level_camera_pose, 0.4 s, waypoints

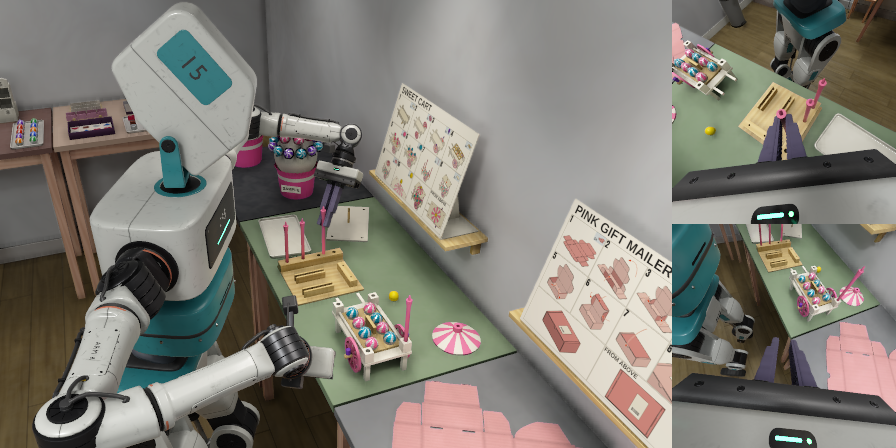R -49 842 859, 9 76 64, 99 0 -14, 20. L -26 903 1498, -29 79 -54, -88 0 47, 8. Base. Camera 1054, 0 52 85, 100 -1 0
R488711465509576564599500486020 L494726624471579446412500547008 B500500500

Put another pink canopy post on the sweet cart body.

L497713609471579446411500546000
